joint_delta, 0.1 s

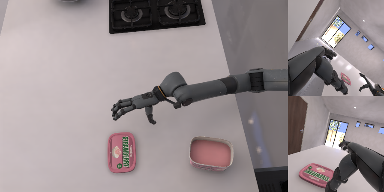R joints 29 33 -12 89 44 -38 21, 753 -227 127, 44 46 -77, 87 -2 49, 96, tips 17 -36 107, 32 130 106, 6 131 108, -21 131 104. L joints -22 32 28 137 -101 44 -125, 452 223 274, 47 -86 -19, -88 -47 -4, 96, tips 17 13 122, 29 -106 124, 6 -107 125, -18 -107 121. Torso joints 717. Camera 671 247 1166, 3 -49 -87, -100 6 -7

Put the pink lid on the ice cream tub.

R526494484480586473582500t500500500i500500500m500499500r500500500
